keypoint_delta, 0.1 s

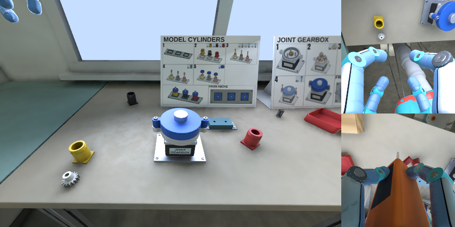R 351 15 207, 0 100 -1, -87 1 49, 35, tips 0 -24 123, 23 0 122, 0 24 123, -25 0 123. L -232 -20 235, 23 97 -10, 67 -8 73, 45, tips 0 30 123, 29 0 123, 0 -29 123, -29 0 123. Base. Head 0 35. Camera 1160, 0 58 82, 100 0 0

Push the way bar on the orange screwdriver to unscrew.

R458496504484501504517500501t500527485i464500476m499464476r537500476 L515519503522488496539492495t500500500i500500500m500500500r500500500 E501500
